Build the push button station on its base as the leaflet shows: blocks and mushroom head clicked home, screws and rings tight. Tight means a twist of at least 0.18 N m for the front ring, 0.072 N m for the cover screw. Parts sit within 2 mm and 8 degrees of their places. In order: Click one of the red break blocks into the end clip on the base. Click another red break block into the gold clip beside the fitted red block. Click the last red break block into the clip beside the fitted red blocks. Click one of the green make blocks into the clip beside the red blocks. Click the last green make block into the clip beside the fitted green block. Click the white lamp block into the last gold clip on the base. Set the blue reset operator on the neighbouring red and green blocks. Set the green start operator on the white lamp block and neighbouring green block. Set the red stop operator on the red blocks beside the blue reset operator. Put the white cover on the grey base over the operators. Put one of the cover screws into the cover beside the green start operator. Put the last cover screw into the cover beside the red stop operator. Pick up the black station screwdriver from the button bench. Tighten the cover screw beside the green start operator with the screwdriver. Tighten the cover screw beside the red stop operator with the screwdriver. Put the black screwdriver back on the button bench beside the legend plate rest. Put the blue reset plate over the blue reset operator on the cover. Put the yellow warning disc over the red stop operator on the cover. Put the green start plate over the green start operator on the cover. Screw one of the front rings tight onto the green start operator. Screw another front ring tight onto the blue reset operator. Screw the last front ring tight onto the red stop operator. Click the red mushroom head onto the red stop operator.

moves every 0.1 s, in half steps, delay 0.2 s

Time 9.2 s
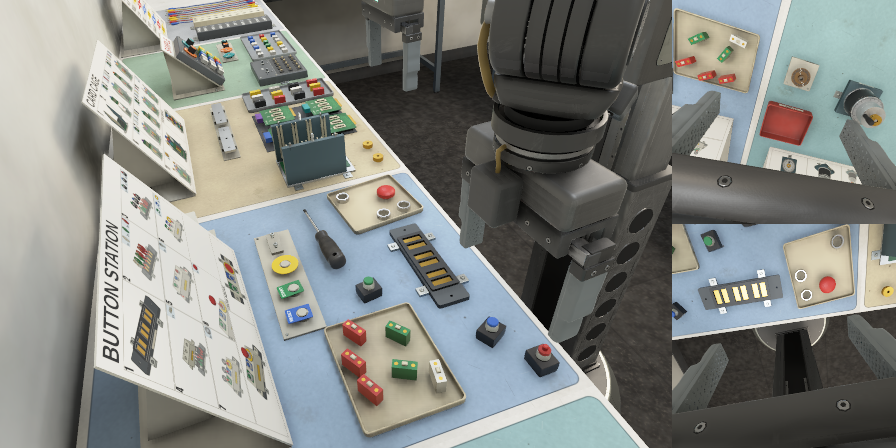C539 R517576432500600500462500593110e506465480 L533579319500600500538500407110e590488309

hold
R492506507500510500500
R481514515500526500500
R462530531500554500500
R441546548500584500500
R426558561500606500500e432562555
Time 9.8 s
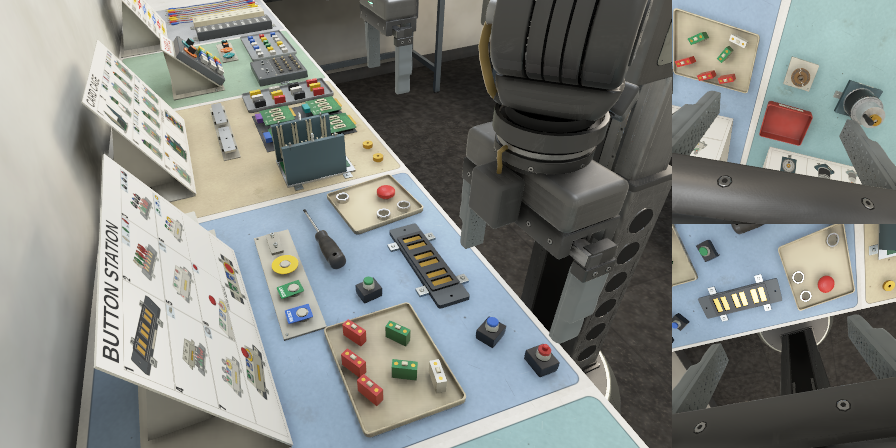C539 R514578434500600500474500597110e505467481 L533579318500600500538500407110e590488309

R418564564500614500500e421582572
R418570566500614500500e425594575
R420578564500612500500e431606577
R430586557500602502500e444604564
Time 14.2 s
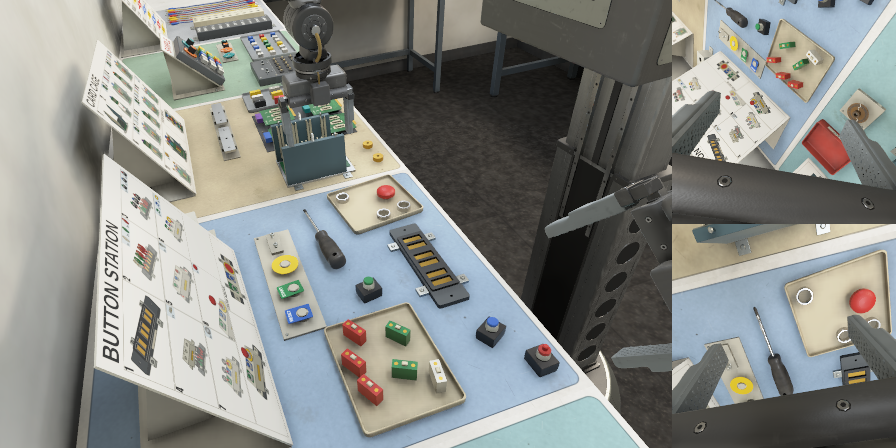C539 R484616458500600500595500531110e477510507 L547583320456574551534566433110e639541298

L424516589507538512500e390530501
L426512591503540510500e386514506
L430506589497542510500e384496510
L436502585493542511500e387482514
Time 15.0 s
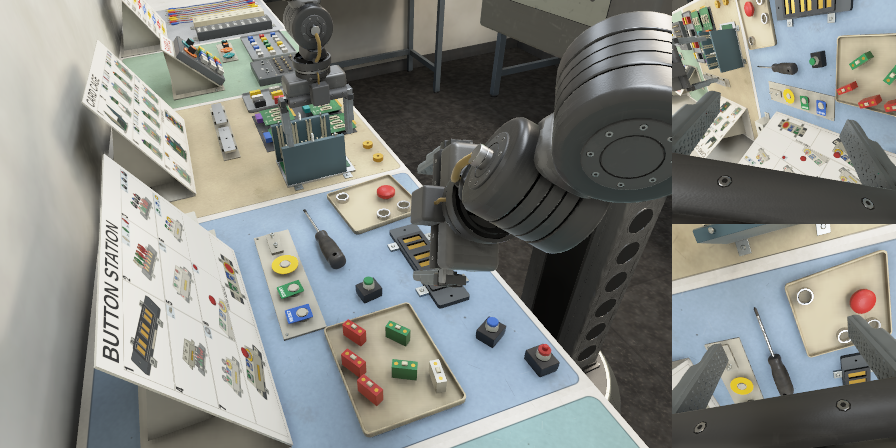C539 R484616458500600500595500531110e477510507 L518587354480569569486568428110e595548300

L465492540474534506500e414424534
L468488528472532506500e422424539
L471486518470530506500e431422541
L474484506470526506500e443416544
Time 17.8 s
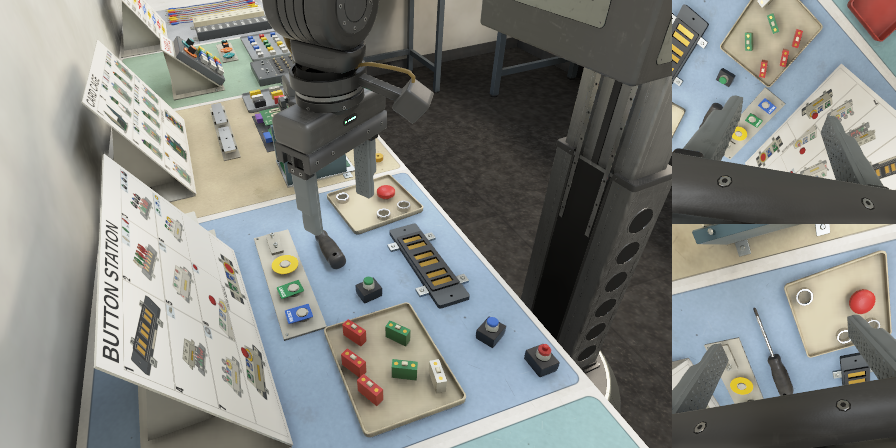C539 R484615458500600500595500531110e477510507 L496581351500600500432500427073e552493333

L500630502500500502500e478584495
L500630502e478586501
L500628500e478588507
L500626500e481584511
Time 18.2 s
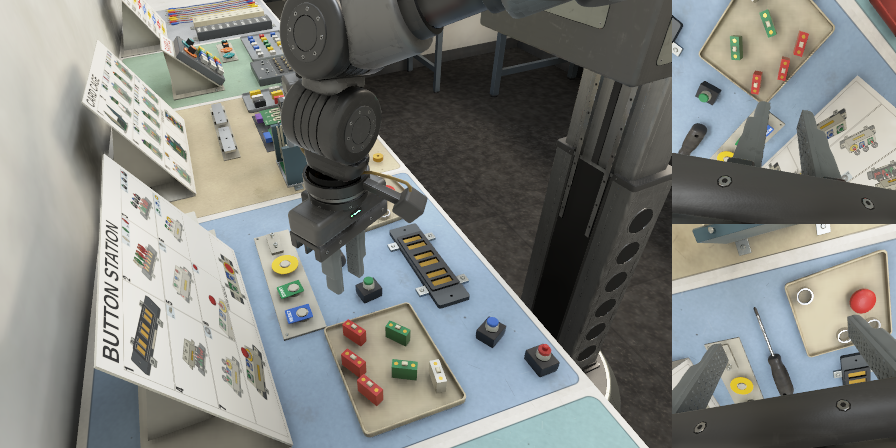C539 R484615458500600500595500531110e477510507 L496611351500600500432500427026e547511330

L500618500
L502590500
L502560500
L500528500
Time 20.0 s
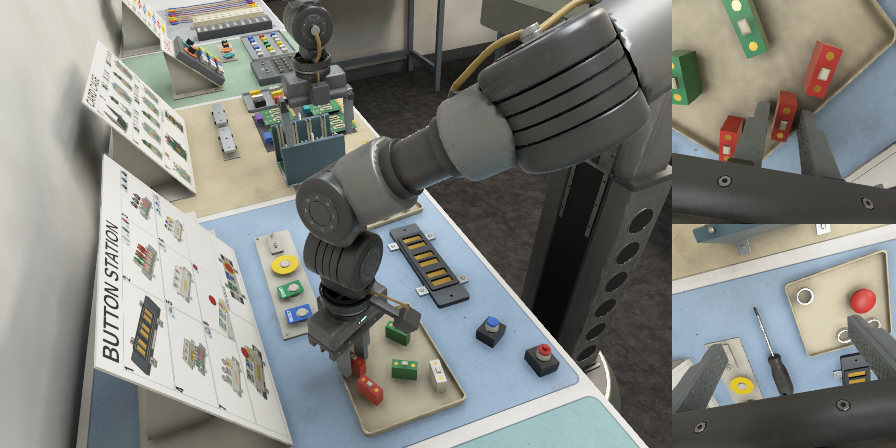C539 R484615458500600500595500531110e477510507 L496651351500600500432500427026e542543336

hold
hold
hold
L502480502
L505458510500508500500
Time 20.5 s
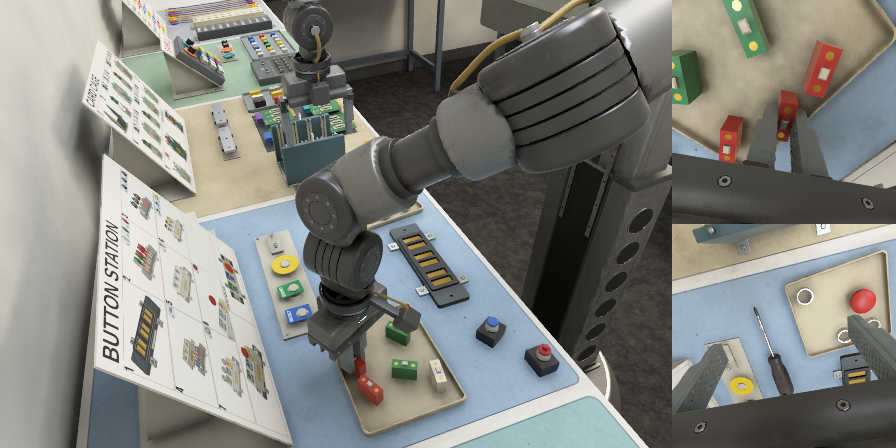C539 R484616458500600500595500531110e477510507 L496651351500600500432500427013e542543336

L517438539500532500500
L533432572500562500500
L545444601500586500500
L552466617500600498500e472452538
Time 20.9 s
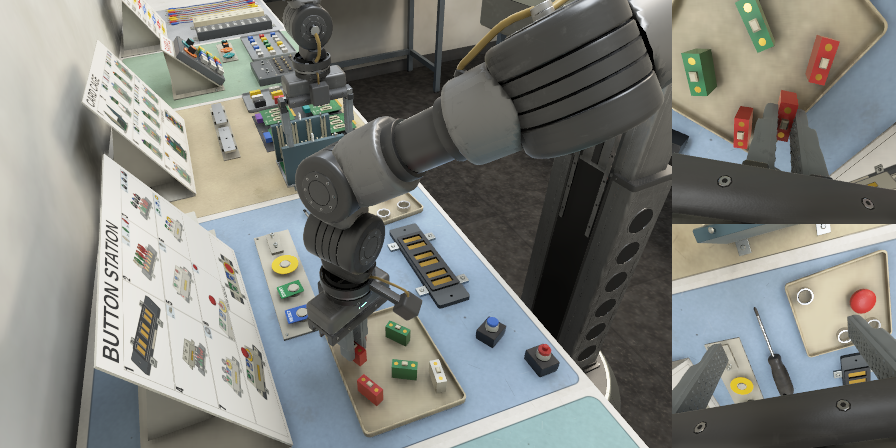C539 R483616458500600500595500531110e477510507 L497644354500600500426500433013e542538334

L557486624500606498500e467478548
L557496626500608498500e468502556
L555500625500606500500e464504565
L556502622500606500500e459496581
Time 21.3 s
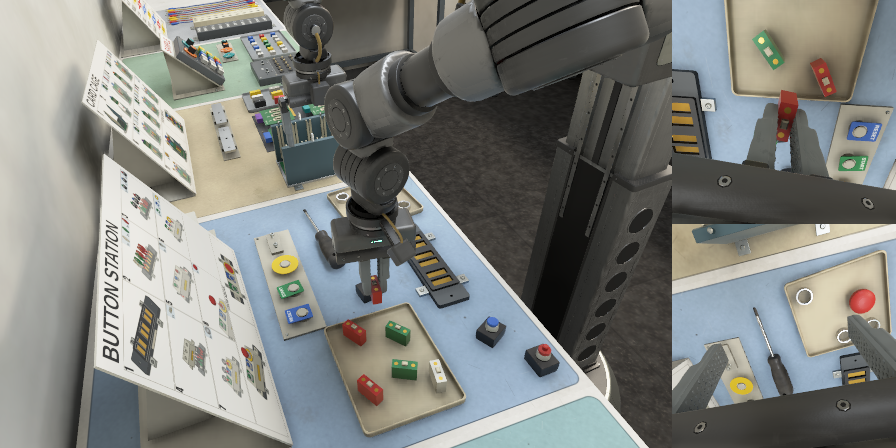C539 R484615458500600500595500531110e477510507 L506636377500600500400500494013e538528340

L554504623500606500500e460498595
Re500504500 L554512623500606498500e463504605
Re500504502 L549526609500592498500e473522598
L538536586502574500500e485546569
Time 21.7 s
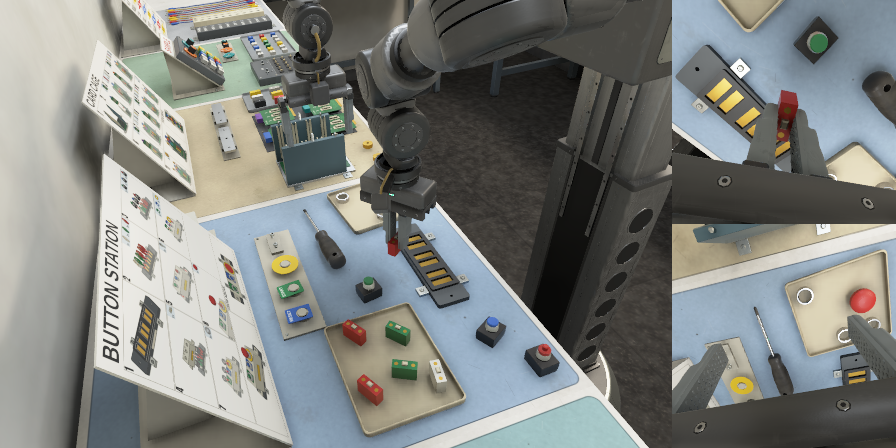C539 R484615458500600500595500531110e477510507 L517636402500600500424500565013e530529356

L523540551502544500500e494554536
L509532519502518500500
L502524502
L500518498
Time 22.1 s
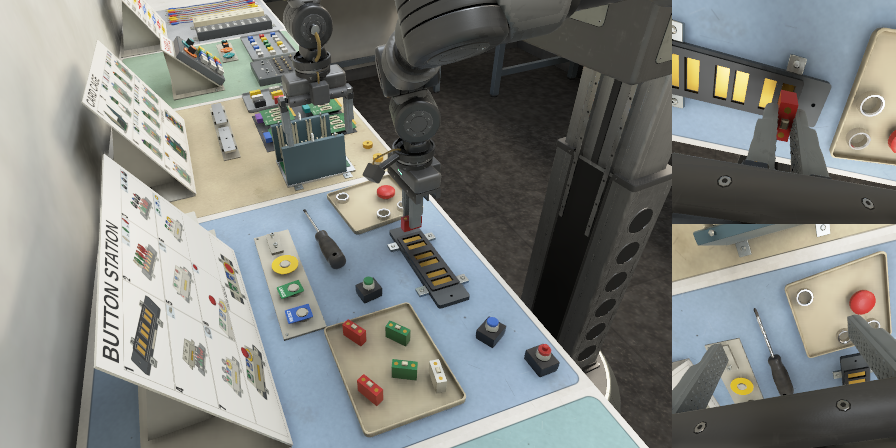C539 R483615458500600500595500531110e477510507 L525642420500600500465500594013e526536371

L500512500
hold
hold
hold
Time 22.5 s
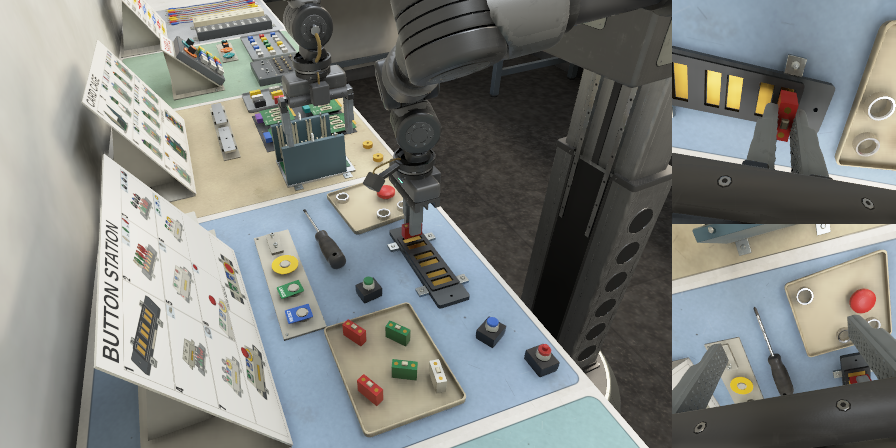C539 R484615458500600500595500531110e477510507 L525647420500600500468500595013e526540372

L500502498
L502506498
L502514500
L500520500e504526498
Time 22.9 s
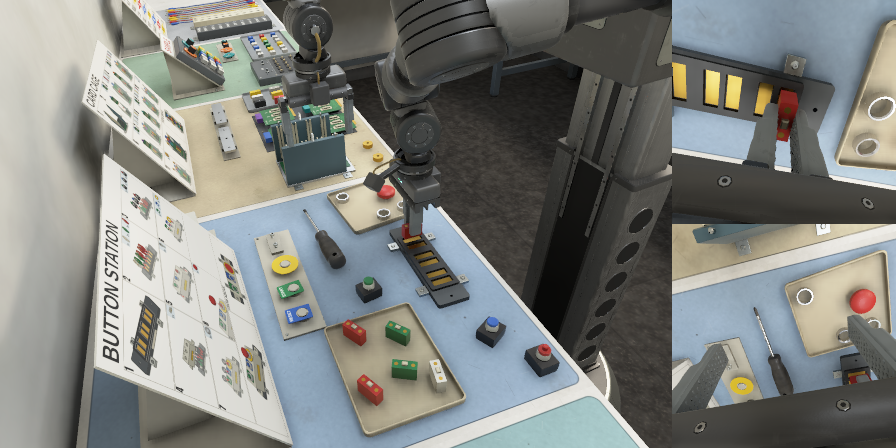C539 R484616458500600500595500531110e477510507 L525647420500600500468500595013e526540372

L500524500e506532496
L500522500500500502500e508536493
L500522500
hold
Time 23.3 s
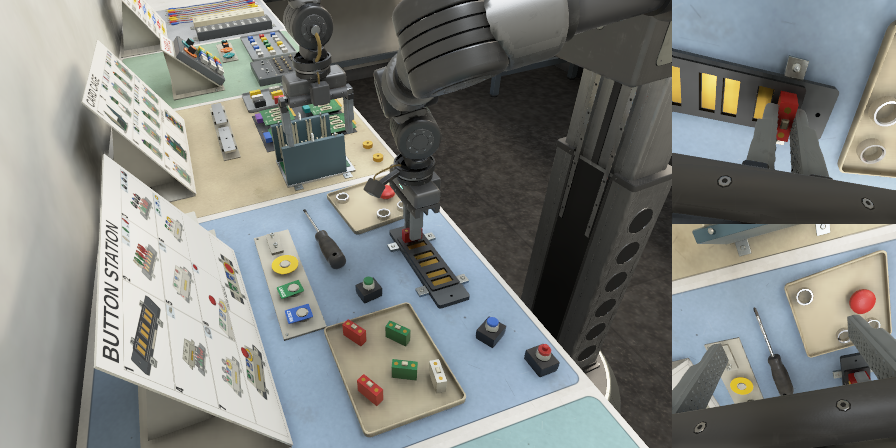C539 R484615458500600500595500531110e477510507 L526650420500600500469500595013e527544371

hold
L500510500
L500500500
L500496500
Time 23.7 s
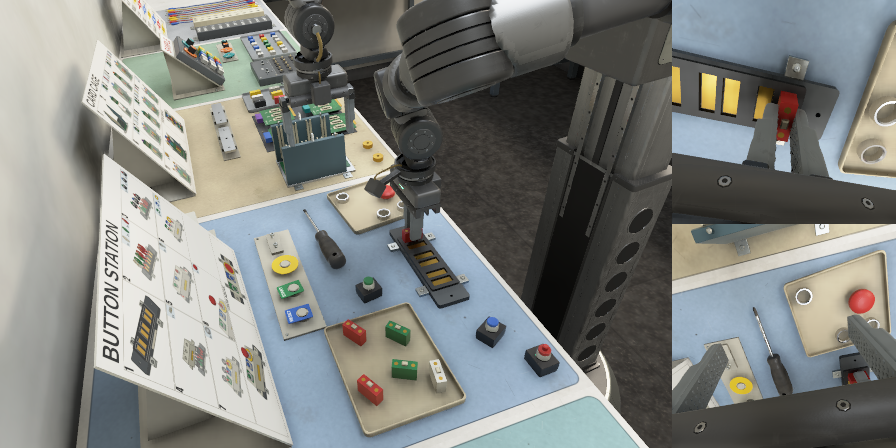C539 R484615458500600500595500531110e477510507 L526650420500600500469500595013e527545370

hold
hold
L502498500
hold
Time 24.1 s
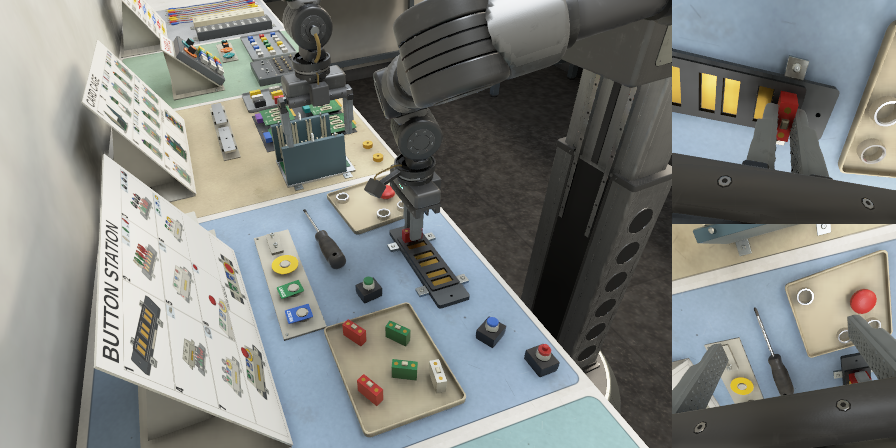C539 R483616458500600500595500531110e477510507 L526650420500600500469500595013e527545370

hold
hold
R502500500
hold
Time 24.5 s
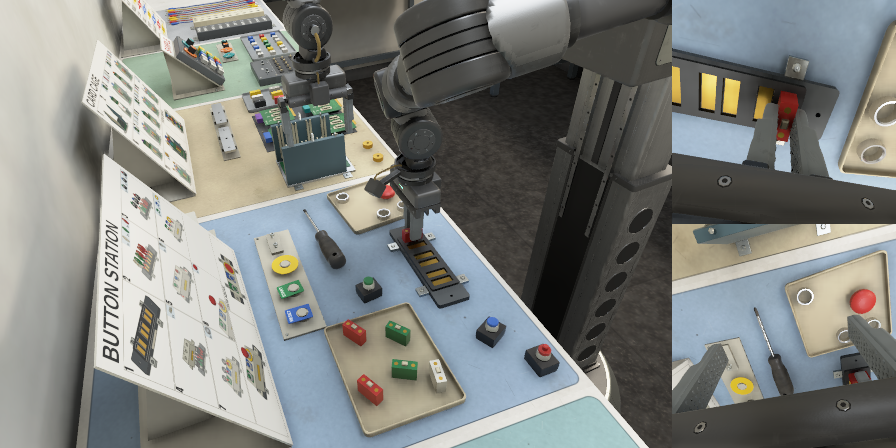C539 R483616458500600500595500531110e477510507 L526650420500600500468500595013e527545370

hold
hold
L502500500500500500510
L502500500500500500508
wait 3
L498488500
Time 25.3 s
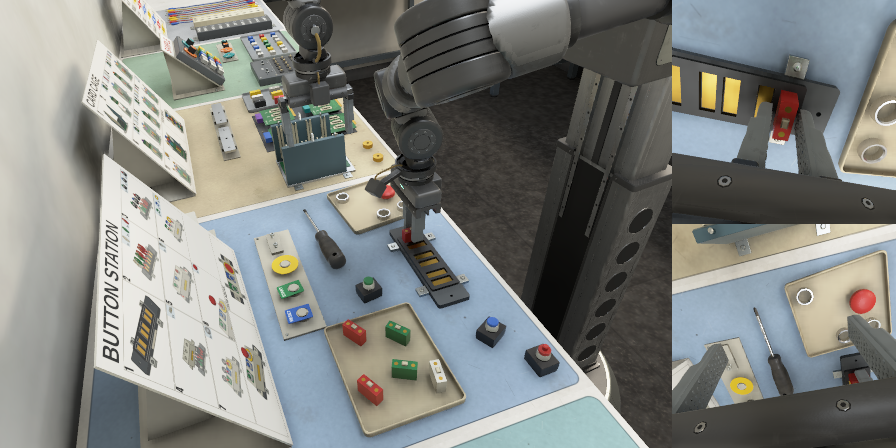C539 R484616458500600500595500531110e477510507 L526650420500600500469500595022e527545370

L498468500500500500529
L489446483500496500500
L475432454500488500500
L459440423500480500500
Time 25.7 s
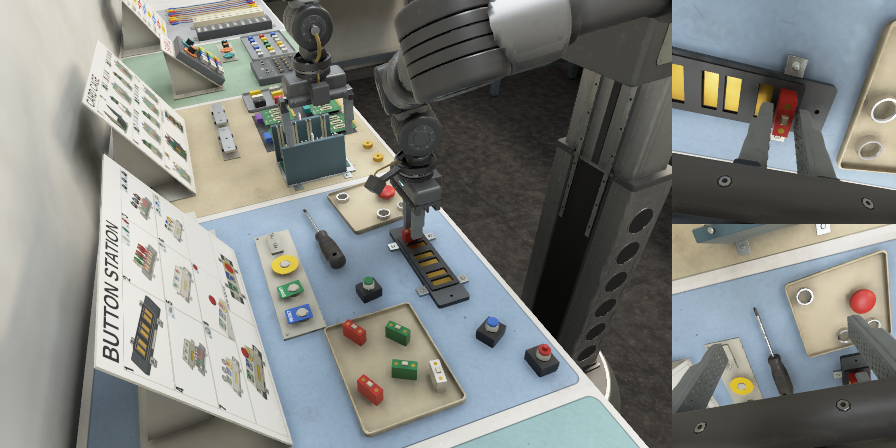C539 R484616458500600500595500531110e477510507 L526648420500600500468500595021e527543370

L449462401500474500500
L442484390500470498500
L438494386500468500500e529484426
L438500386500468500500e528488436
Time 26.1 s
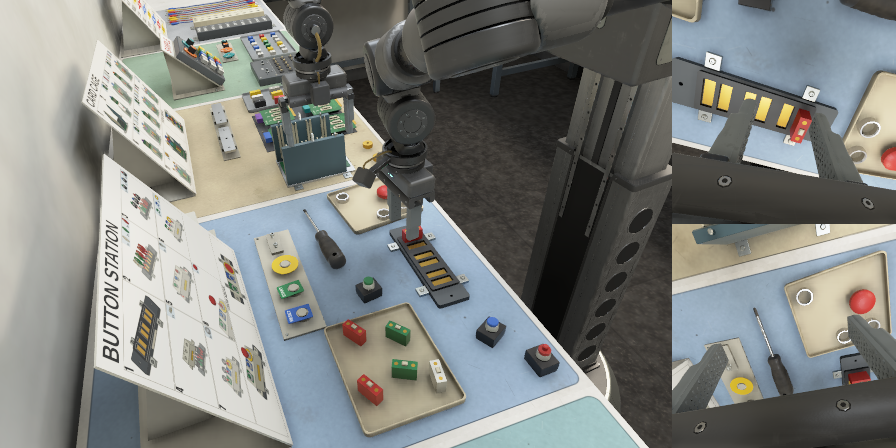C539 R484616458500600500595500531110e477510507 L518636407500600500457500590050e530533357

L438502388500470500500
L440508390500470500500
L443518392498470500500
L454526415498476502500
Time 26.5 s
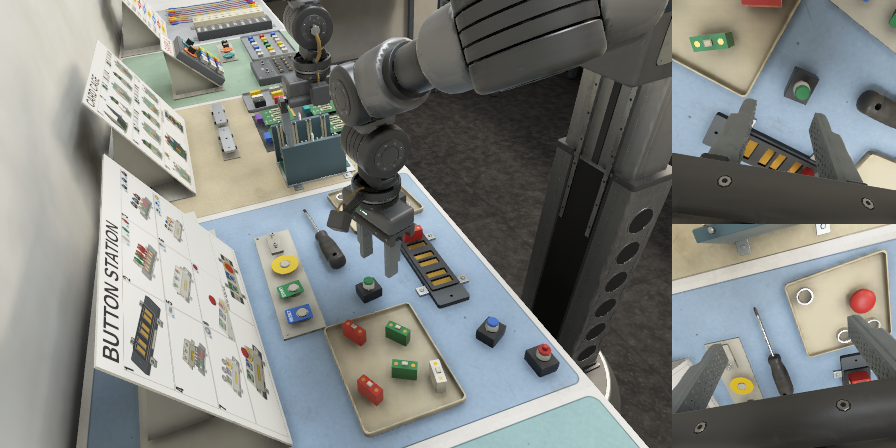C539 R484615458500600500595500531110e477510507 L506635383500600500438500578050e536531343

L472532448500486502500
L489526479500494500500
L496512494
hold
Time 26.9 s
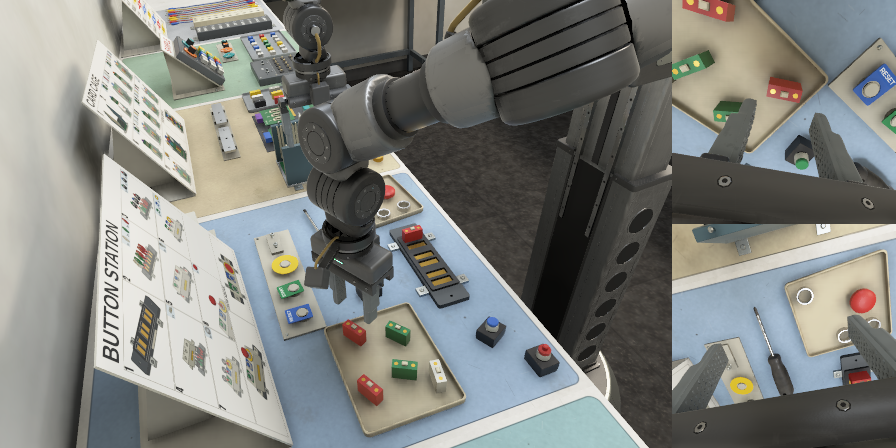C539 R484616458500600500595500531110e477510507 L497640366500600501426500567050e539535338

hold
hold
L500518500
L500536502
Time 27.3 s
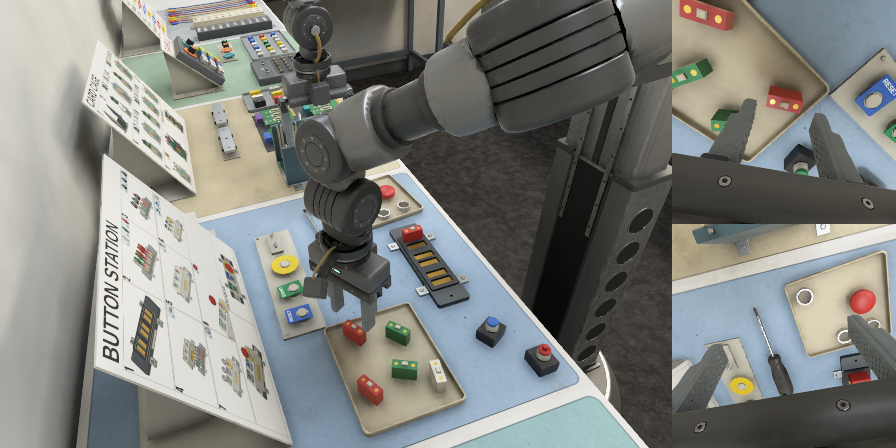C539 R484616458500600500595500531110e477510507 L496642365500600500425500566050e539536339

L502546502
L500542500
L500528500
hold
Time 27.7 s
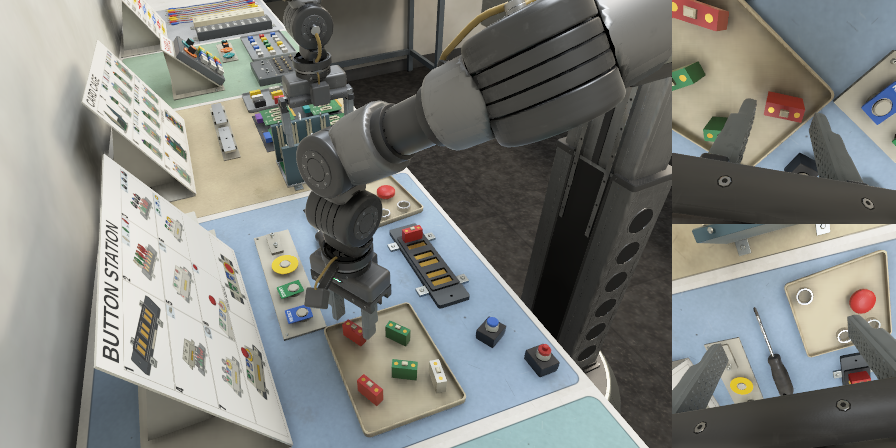C539 R484616458500600500595500531110e477510507 L497648365501600500425500566050e538541340

hold
L500498500500500502473
hold
L500500500500500500500
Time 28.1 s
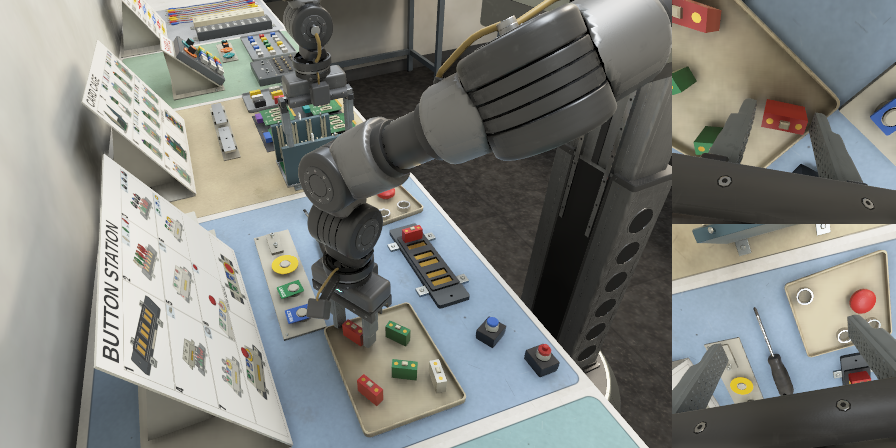C539 R484616458500600500595500531110e477510507 L496651365500600500425500566050e538544341

hold
hold
hold
L502482502500498500500
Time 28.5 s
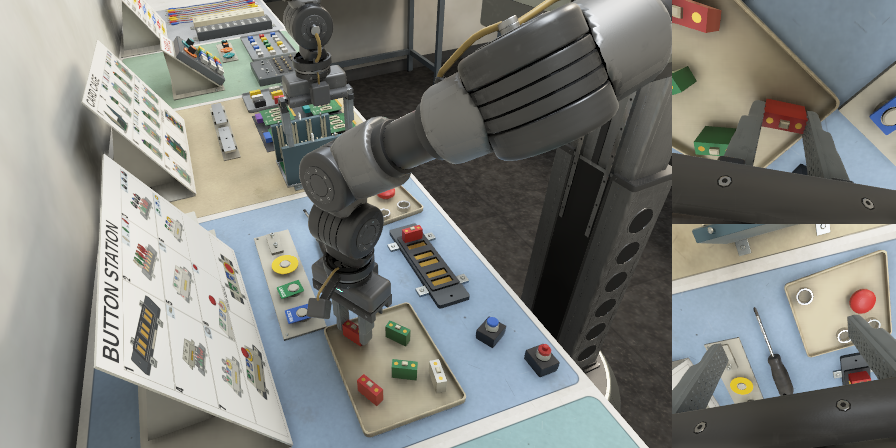C539 R484616458500600500595500531110e477510507 L496651365500600500425500566035e538543341

L507464510500494500500
L523448537500478500500e499462492
L543446569500460500500
L558458592500446498500
L565476604500438498500
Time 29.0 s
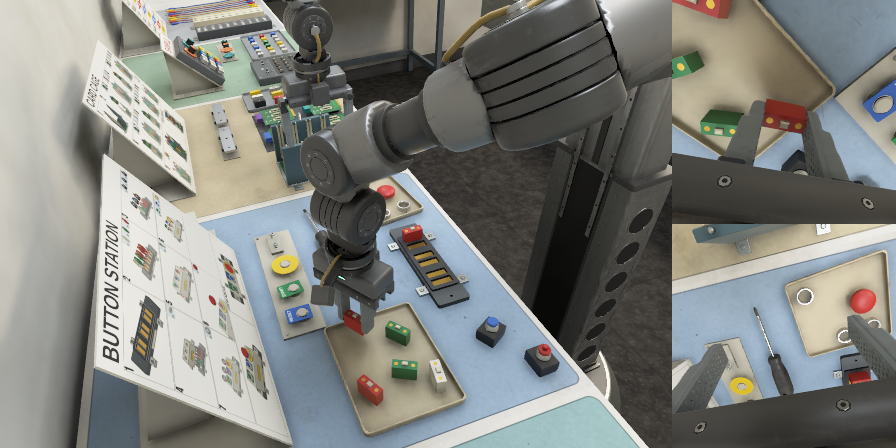C539 R484616458500600500595500531110e477510507 L497647366500600500423500564035e539539339

L567492608500436498500
L568498610500434500500
L568504610500434500500e474530560
L567508608500436498500e473530570
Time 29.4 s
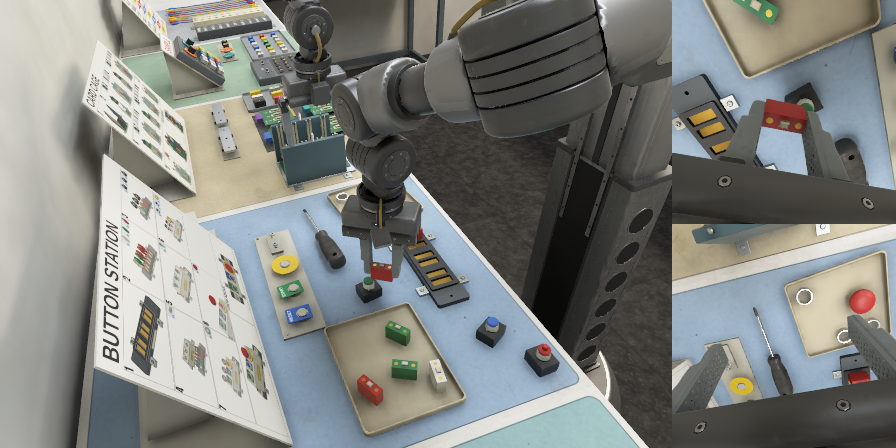C539 R484616458500600500595500531110e477510507 L511639388500600500403500524035e537540343

L559514596502444498500e473518574
L547522575502454500500e478514566
L527526542500472500500e489518541
L513524515e499524518
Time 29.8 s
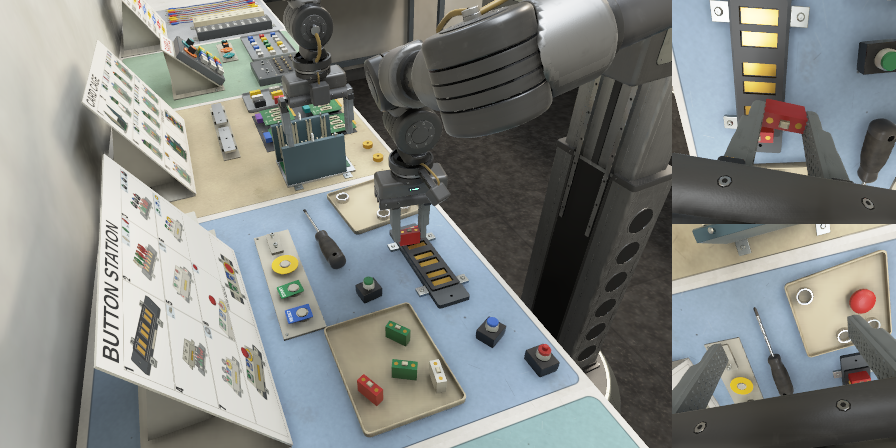C539 R484616458500600500595500531110e477510507 L524641410500600500402500481035e531545356

L502522502e502518506
L500518498
L500512500500498500500
hold
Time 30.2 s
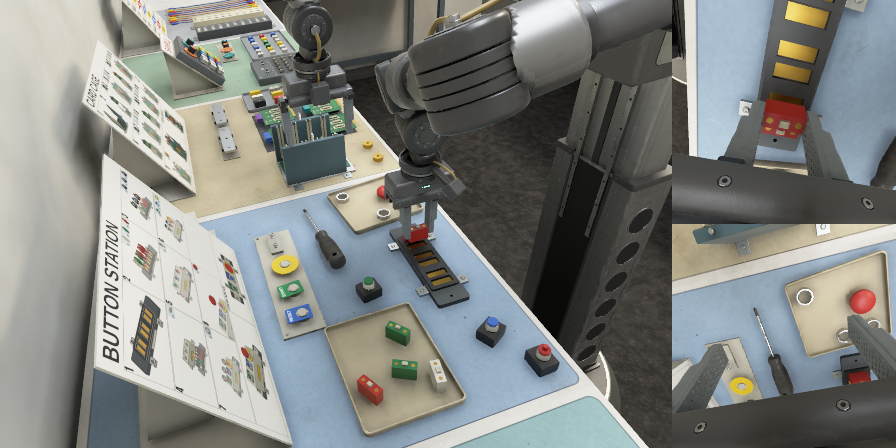C539 R484616458500600500595500531110e477510507 L527646416500600500405500469035e530549362

hold
hold
hold
L500502498
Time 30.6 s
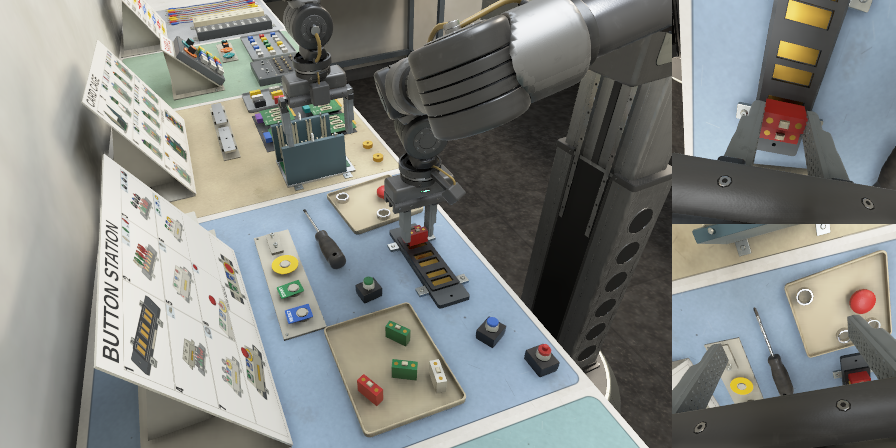C539 R484616458500600500595500531110e477510507 L527647416500600500405500468035e530550362

L500506500
L500514500
L500518500
L500522500
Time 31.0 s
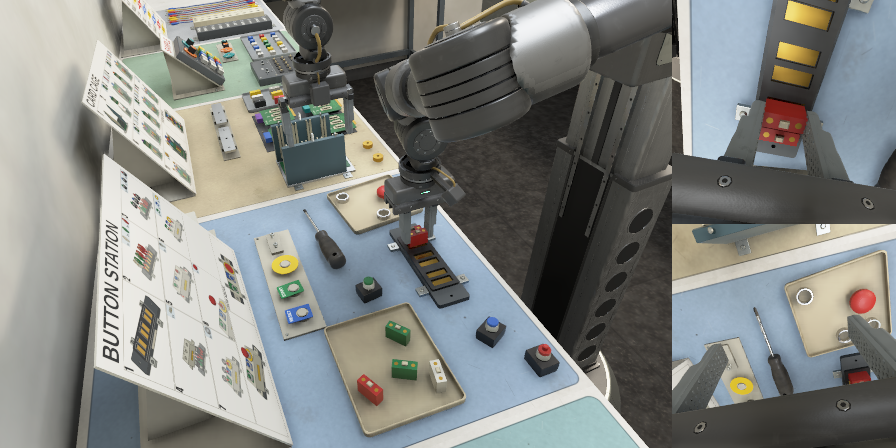C539 R484616458500600500595500531110e477510507 L527648416500600500405500469035e530551362

L500522500
L500524500
L500520500
L500510500
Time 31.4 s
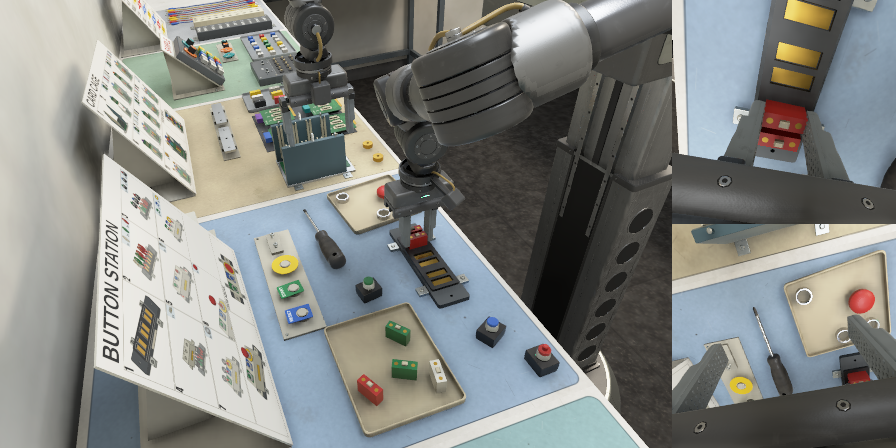C539 R484615458500600500595500531110e477510507 L527650416499600500405499468035e531552363

L500500500
L500496500
hold
hold
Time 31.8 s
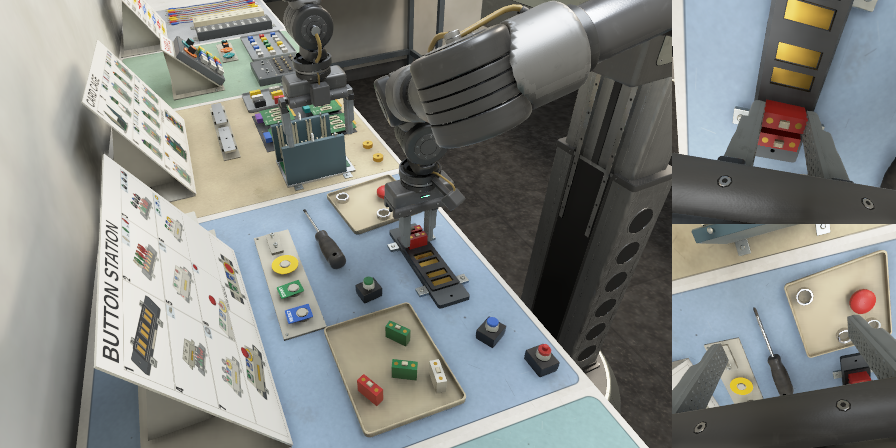C539 R484616458500600500595500531110e477511507 L527650416499600500405499468035e531552362

hold
hold
L500500500500500500500
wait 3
L500500500500500500515
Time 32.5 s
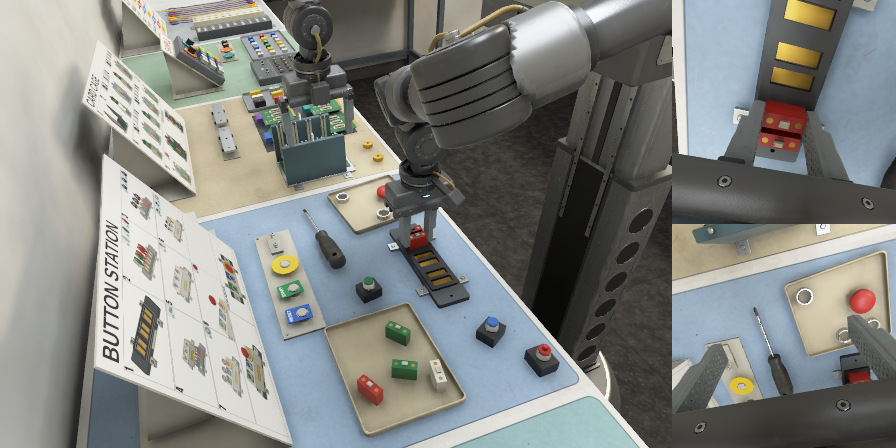C539 R484616458500600500595500531110e477510507 L527650416499600500405499468035e531553362

hold
hold
hold
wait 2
L502492500
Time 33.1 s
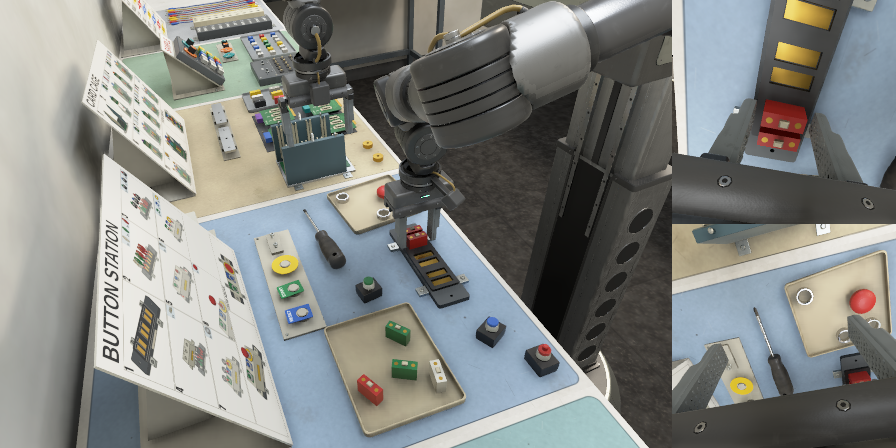C539 R484616458500600500595500531110e477510507 L527650416499600500405499468050e531553362

L502472500500502498500
L495448488500506498500
L483428459500518500500
L473428424500532500500
L465448392500544500500
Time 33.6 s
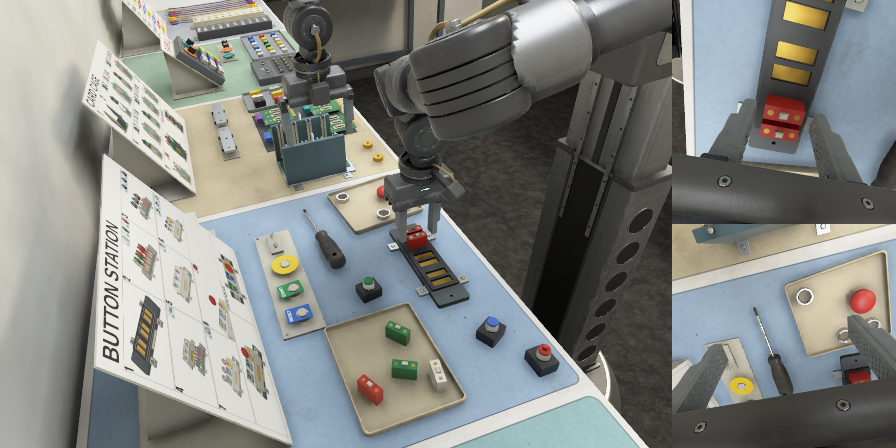C539 R484616458500600500595500531110e477510507 L527644415500600500405500470050e530548361

L458472377502550500500
L455490371500552500500e544460413
L453498371500554500500
L453500373500556500500
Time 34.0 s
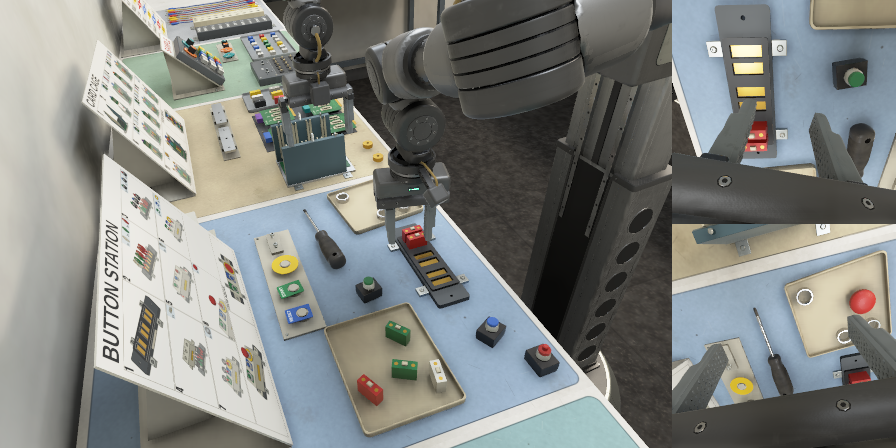C539 R484616458500600500595500531110e477510507 L520633396500600500400500498050e536537344

L453500373500556500500
L455502371500556500500
L455508371498554502500
L458522377500552502500e517498481
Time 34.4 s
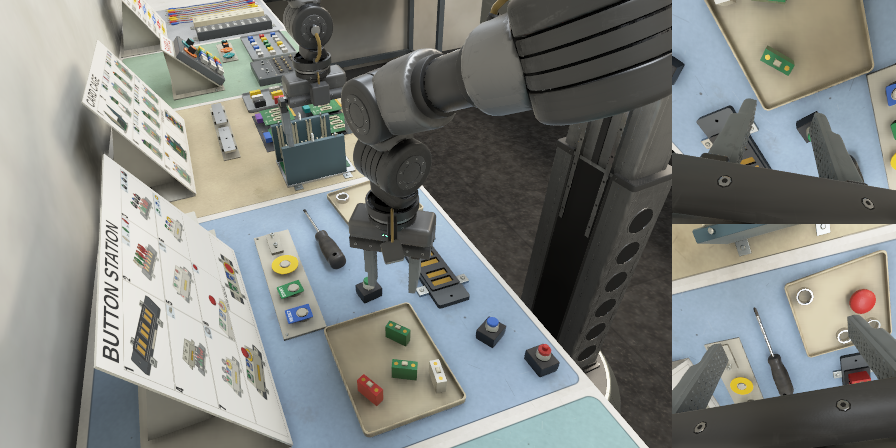C539 R484616458500600500595500531110e477510507 L511633369500600500407500536050e545531330

L463532396500546502500e503510492
L475538434498530502500e502530498
L488538469498516500500e500540502
L497522490
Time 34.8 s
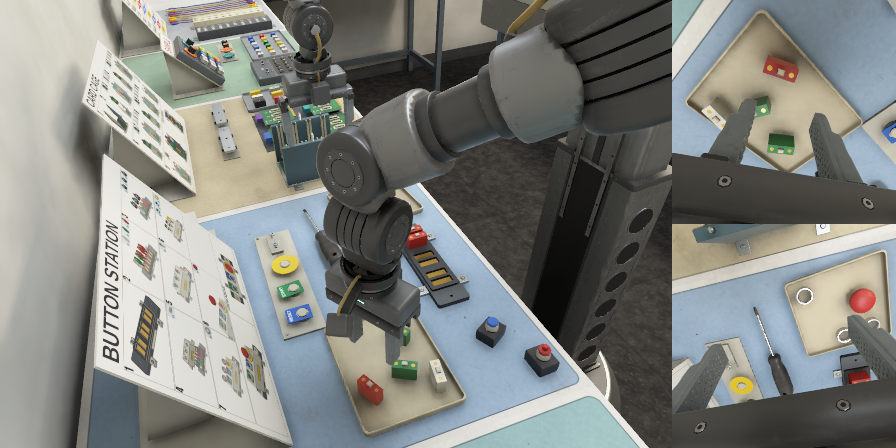C539 R484615458500600500595500531110e477510507 L502637344500600501425500566050e549530326

hold
hold
hold
hold
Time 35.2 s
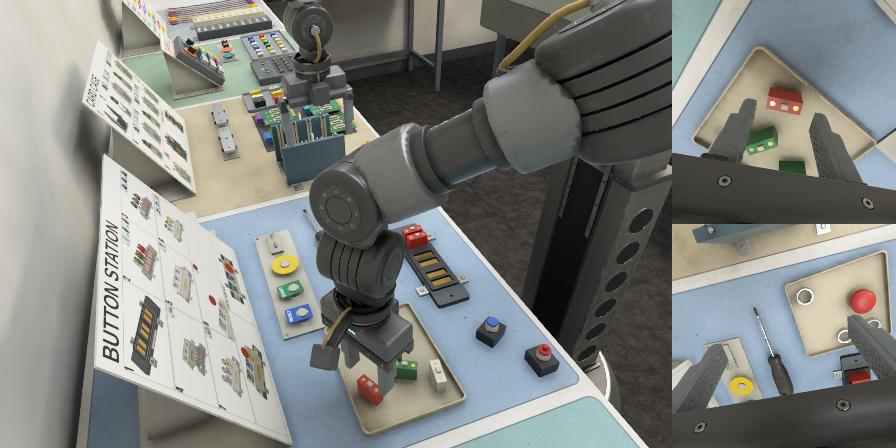C539 R484616458500600500595500531110e477510507 L501642340500600500430500571050e549536326

hold
L500518502
L500536502
L502546502
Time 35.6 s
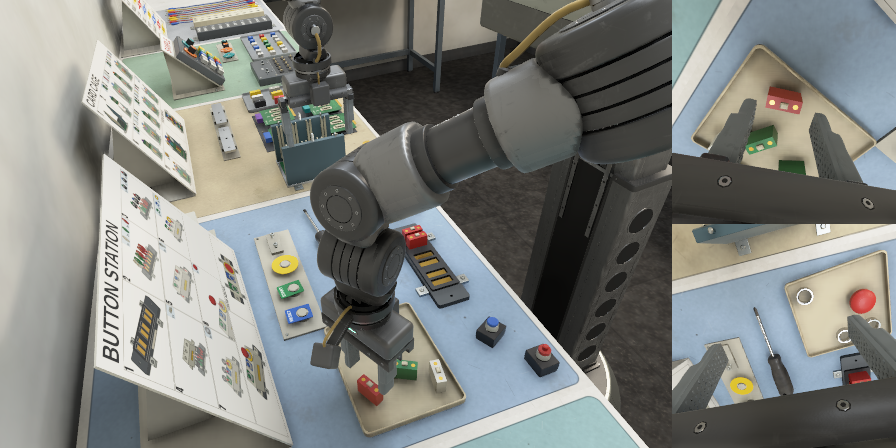C539 R484616458500600500595500531110e477510507 L501642340500600500430500571050e549536326

L500542500
L500528500
hold
L502500500
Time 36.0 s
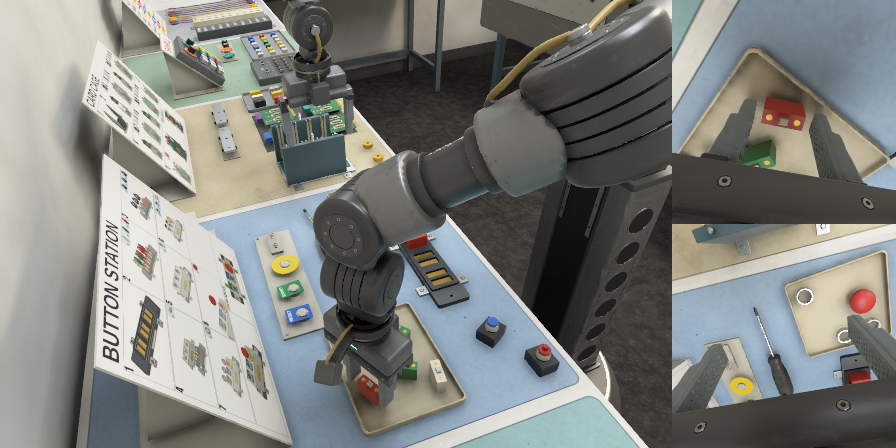C539 R484616458500600500595500531110e477510507 L501651340500600500430500571050e548542328

L502498500500500500473
hold
L500500500
hold
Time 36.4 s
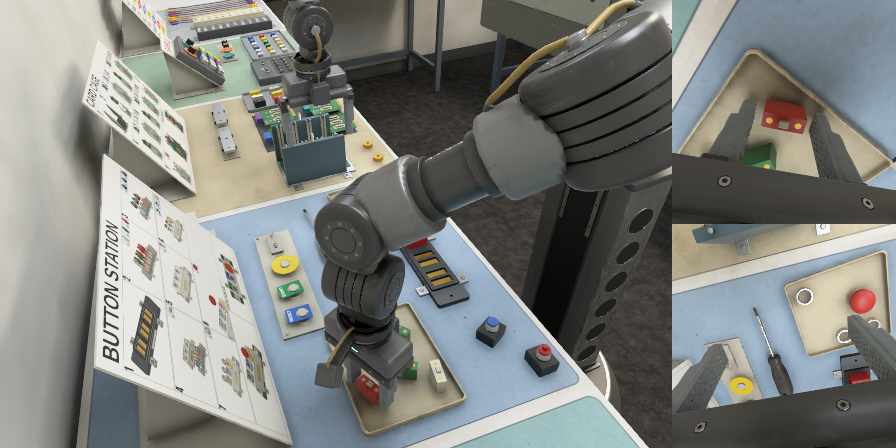C539 R484616458500600500595500531110e477510507 L501651340500600500430500571050e548543328

hold
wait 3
L502482502
L505462510500496500500
L517440539500482500500
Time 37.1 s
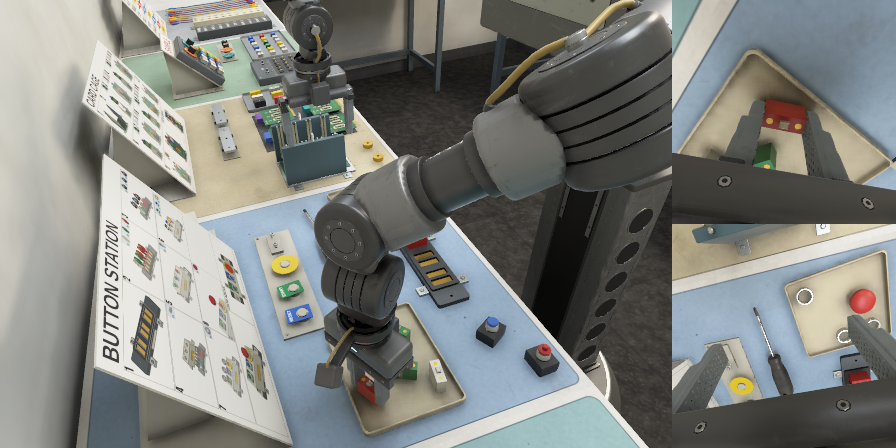C539 R484616458500600500595500531110e477510507 L501651340500600500430500571035e548543328

L531434574500466500500
L543448601500454500500
L548470615500446500500e489492513
L552490621500444498500
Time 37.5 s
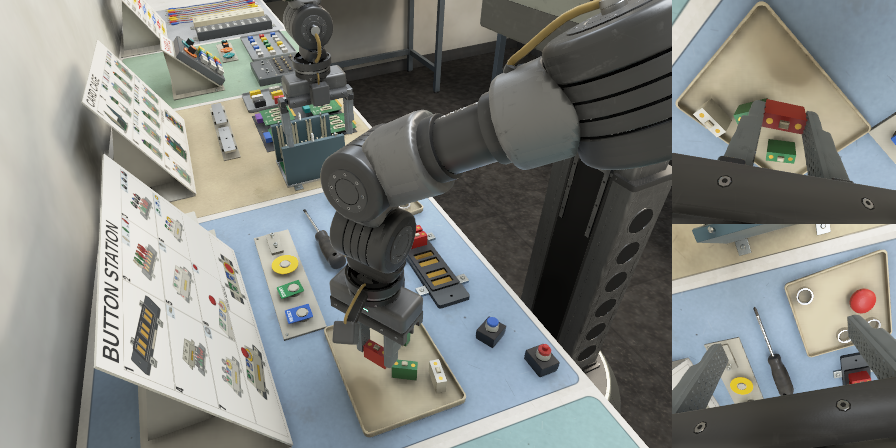C539 R484616458500600500595500531110e477510507 L505639350500600500419500559035e549536325

L553496625502442498500
L553502625502442498500
L553500625500442500500
L552504621500442500500
